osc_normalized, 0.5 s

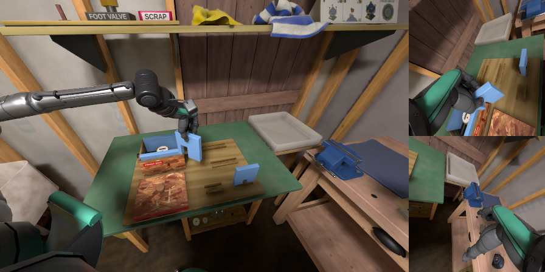R 397 -416 275, 0 0 -100, 100 0 0, 96, tips 15 -12 123, 21 106 124, 4 106 125, -13 107 122, -28 104 102. L 421 220 276, 0 0 -100, -98 19 0, 14, tips 16 -32 124, 21 -61 125, 4 -60 125, -12 -59 122, -28 -58 109. Base. Camera 91 32 571, 73 29 -62, 36 -93 -1

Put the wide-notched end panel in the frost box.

[0.000, 0.000, 0.000, 0.000, 0.000, 0.000, -1.00, 0.000, 0.000, 0.000, 0.000, 0.000, 0.000, 0.000, 0.000, 0.000, 0.000, 0.000, 0.000, 0.000, 0.000, 0.000, 0.018, 0.666, -0.026, -0.004, 0.005, -0.560, 1.00, -0.006, 0.006, 0.000, 0.000, 0.000, 0.000, 0.000, 0.000, 0.000, 0.000, 0.000, 0.000, 0.000, 0.000, 0.000, 0.000, 0.000, 0.000]
